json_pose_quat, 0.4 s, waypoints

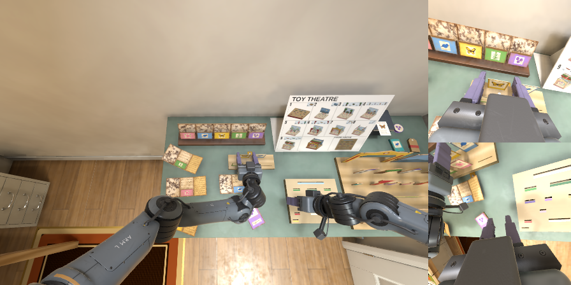R 265 -308 136, 17 30 -94, -1 -95 -31, 26. L 463 -144 88, 87 1 -48, 1 -100 0, 60. Base. Head 0 69. Camera 216 0 891, 36 0 -93, 0 -100 0
{"right": {"position": [0.265, -0.308, 0.136], "rotation": [0.156, -0.984, 0.018, -0.085], "gripper": 0.026}, "left": {"position": [0.463, -0.144, 0.088], "rotation": [0.004, -0.862, -0.006, -0.508], "gripper": 0.060}, "base": [0.000, 0.000, 0.000], "head": [-0.002, 1.200]}

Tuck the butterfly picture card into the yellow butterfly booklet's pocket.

{"left": {"position": [0.472, -0.144, 0.082], "rotation": [0.004, -0.862, -0.006, -0.507]}}
